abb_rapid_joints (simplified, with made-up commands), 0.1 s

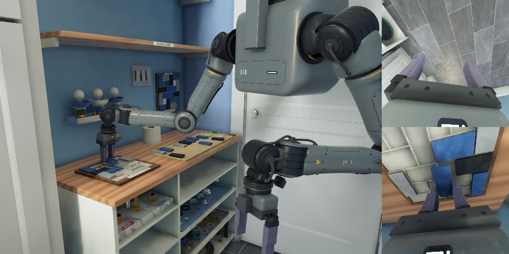R joints 17 17 38 74 -23 -90 41, 462 -600 57, 7 -13 -99, 86 52 0, 36. L joints -28 16 -16 131 12 -95 9, 268 219 56, 9 5 -99, 2 100 5, 94. Torso joints 535. Base. Camera 677 685 465, -45 -87 -21, -89 46 0
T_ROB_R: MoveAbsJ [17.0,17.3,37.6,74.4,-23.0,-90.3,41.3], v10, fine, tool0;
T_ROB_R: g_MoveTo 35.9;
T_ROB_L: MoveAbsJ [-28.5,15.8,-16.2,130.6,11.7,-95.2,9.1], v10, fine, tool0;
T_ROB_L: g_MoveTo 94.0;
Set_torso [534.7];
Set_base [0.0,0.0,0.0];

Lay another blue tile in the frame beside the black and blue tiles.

T_ROB_R: MoveAbsJ [17.9,18.3,36.3,71.7,-26.0,-88.6,45.2], v150, fine, tool0;
T_ROB_R: g_MoveTo 0.0;
Set_base [0.2,0.1,0.0];
